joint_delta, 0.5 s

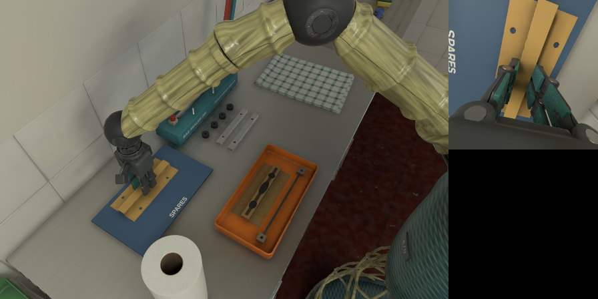R joints 130 -5 11 81 -7 -50 123, 866 -80 33, -1 0 -100, 95 -32 -1, 24. Torso joints 608. Base. Camera 520 365 832, 15 -60 -78, -97 -23 -1

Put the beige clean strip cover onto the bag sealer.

R541513507498497455497493 B500500500
